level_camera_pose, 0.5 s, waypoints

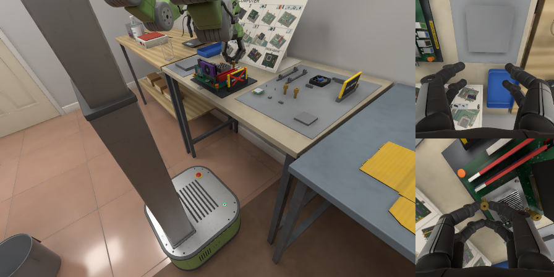R 76 321 886, 0 100 0, -100 0 -9, 9, tips 19 -13 146, 18 13 146, -18 6 143, -18 -6 143. L -82 250 1113, 0 100 0, -56 0 83, 72, tips 18 44 147, 18 -44 147, -18 -44 147, -18 44 147. Base. Camera 1193, -9 66 74, 99 13 0
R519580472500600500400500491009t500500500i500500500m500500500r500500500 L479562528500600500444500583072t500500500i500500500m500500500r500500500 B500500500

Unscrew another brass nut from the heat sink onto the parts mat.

R516580468500600500471500404000t499512494i500483492m500490495r500510495 L480562528
